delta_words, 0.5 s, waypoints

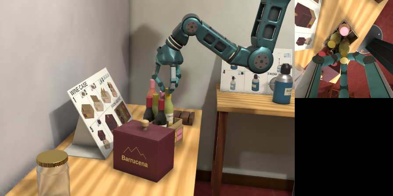R 83 308 1170, 0 100 -2, 96 -1 -27, 17, tips 0 -16 151, 15 9 151, -14 8 151. Base. Camera 537, 1 28 96, 100 -2 0

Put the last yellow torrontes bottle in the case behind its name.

R left 1 down 29 near 2 tipaway 0 close 15t501518490i479482484m519486487 B500500500
